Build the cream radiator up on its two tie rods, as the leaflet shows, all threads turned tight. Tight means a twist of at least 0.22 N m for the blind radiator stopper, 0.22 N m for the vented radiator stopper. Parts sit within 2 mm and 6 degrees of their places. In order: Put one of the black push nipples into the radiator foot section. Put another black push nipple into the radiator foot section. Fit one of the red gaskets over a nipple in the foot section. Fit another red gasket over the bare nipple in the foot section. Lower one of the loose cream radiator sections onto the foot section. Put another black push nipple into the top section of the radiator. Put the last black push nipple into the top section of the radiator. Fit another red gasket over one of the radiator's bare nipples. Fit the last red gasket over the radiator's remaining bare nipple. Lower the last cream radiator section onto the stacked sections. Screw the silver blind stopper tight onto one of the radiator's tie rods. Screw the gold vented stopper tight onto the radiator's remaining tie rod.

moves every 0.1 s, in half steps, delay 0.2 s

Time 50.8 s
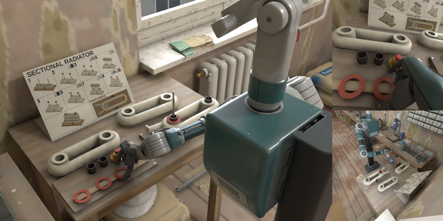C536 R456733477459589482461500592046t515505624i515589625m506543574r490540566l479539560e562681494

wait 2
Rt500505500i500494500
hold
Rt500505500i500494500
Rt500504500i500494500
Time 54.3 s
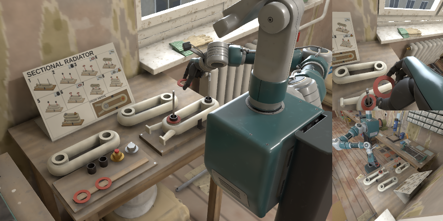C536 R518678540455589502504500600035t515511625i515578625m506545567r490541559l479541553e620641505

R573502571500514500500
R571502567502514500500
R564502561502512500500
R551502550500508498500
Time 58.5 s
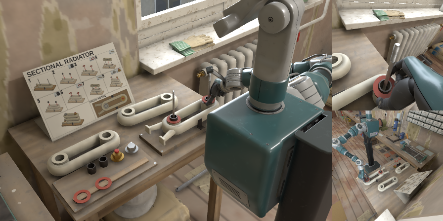C536 R544717567456589509521500598035t515511625i515578625m506545567r490541559l479541553e628645499

hold
Rt500503500i501497500
Rt500501500i500499500
R500496496t500499500i500501500
R500492496t500498500i500502500
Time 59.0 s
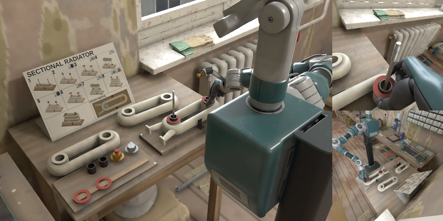C536 R544717567456589509521500598035t515511625i515579625m506545567r490541559l479541553e628645499

R500482498t500498500i500502500
R498468498t500497500i500503500
R498442498t500492500i500509500m500499503r500500502l500500502
R500418498t500494500i500509500m500499505r500499504
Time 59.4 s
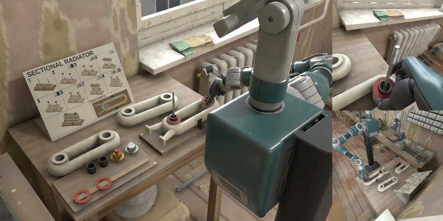C536 R544715567456589509521500598038t515509625i515581625m506545567r490541559l479541553e628645499

R500400496t500497500m500499505r500499504
R500392496m500500504r500500504l500500502
R500396496r500500502
R500408498r500500502l500500502
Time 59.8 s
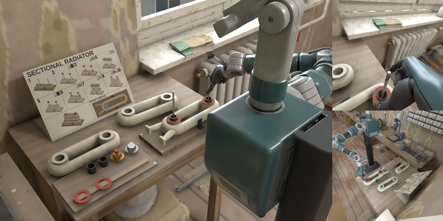C536 R544698567456589509521500598048t515503625i515590625m506543572r490540563l478541555e631639498

R498430498m500500501
R498452498
R500476496l501498502
R500490496
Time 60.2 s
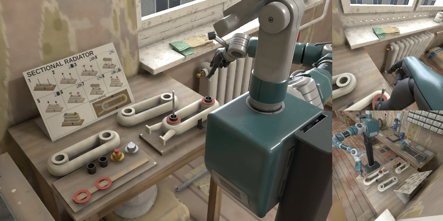C536 R544680567456589509521500598048t515503625i515590625m506543574r490540566l478541558e633635497

Rl500499501
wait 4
R498500498
hold
hold
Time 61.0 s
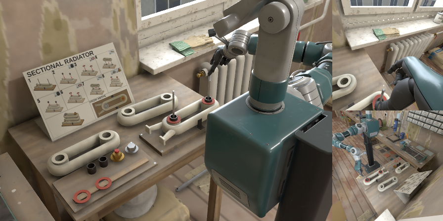C536 R544678567456589509520500598048t515503625i515590625m506543574r490540566l478539559e633634497

R500500496
hold
Rt500499500i506486501m500497503r500499505l501499504
Ri506485501m500502508r499501508l501501507
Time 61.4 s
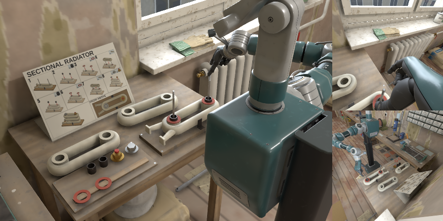C536 R544679567456589509520500598048t515503625i515590625m506543574r490540566l478539559e633634497

Ri505486500m499503508r499502508l499501507
Ri501488499m499504509r499502508l498501507
Rm499504508r499503508l499502507
Rm500505508r499504508l499503507
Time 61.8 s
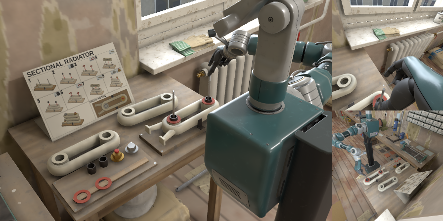C536 R544679567456589509520500598042t515503625i521575626m505545582r489541574l478540566e633634497

Rm500504507r500504508l500504507
Rm500502506r500503507l499504507
Rm500500505r500501505l499505507
Rm500500504r500501505l499504506
